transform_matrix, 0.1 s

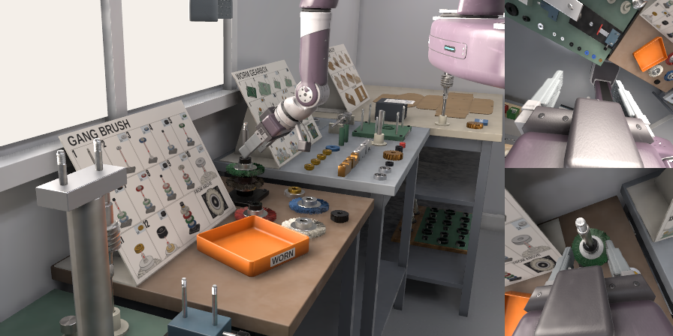R 493 -407 141, 64 -32 -70, -45 -89 -1, 62. L 466 318 489, 0 0 -100, 0 -100 0, 94. Base. Camera 357 935 497, 10 -95 -29, -99 -11 1
right matrix: 0.626 -0.450 0.636 0.493 -0.321 -0.893 -0.316 -0.407 0.710 -0.006 -0.704 0.141; gripper: 0.062
left matrix: 1.000 0.000 -0.001 0.466 0.000 -1.000 -0.001 0.318 -0.001 0.001 -1.000 0.489; gripper: 0.094
base: 0.000 0.000 0.000

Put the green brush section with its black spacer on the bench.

right matrix: 0.625 -0.456 0.633 0.512 -0.324 -0.890 -0.321 -0.419 0.710 -0.004 -0.704 0.121
left matrix: 1.000 0.000 -0.002 0.467 0.000 -1.000 0.000 0.318 -0.002 0.000 -1.000 0.489
